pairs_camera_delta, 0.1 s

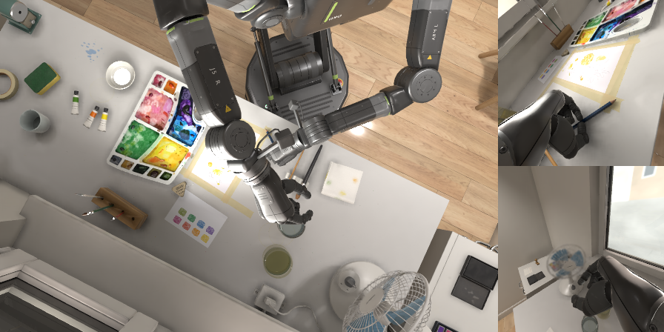R 120 79 702, 70 13 70, 6 97 -24, 11, tips 15 28 124, 15 65 125, 6 44 74, -10 40 66, -22 39 60. L 94 -51 1161, -1 8 100, 89 -46 4, 0, tips 18 -36 107, 19 -55 108, 6 -43 74, -10 -40 66, -22 -39 60. Camera 1149, 0 -8 -100

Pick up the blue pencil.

R: position x=+0 y=+0 z=+0 thumb thumb_x=+0 thumb_y=+0 thumb_z=+0 index index_x=+0 index_y=+1 index_z=+0 middle middle_x=+0 middle_y=+0 middle_z=-1 ring ring_x=+0 ring_y=+0 ring_z=-1 little little_x=+0 little_y=+0 little_z=+0 | L: position x=+1 y=+0 z=+2 rotation rx=+0.1 ry=+0.2 rz=-0.1 thumb thumb_x=+0 thumb_y=-2 thumb_z=-2 index index_x=+0 index_y=+3 index_z=-2 middle middle_x=+0 middle_y=+0 middle_z=-3 ring ring_x=+0 ring_y=+0 ring_z=-3 little little_x=+1 little_y=+0 little_z=-3
